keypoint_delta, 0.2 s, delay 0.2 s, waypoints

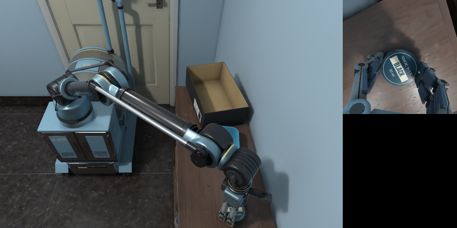R 212 833 306, 9 99 -8, -62 0 -79, 77. Camera 858, 0 75 66, 100 0 0

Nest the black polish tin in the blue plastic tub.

R501477511497500496503500503
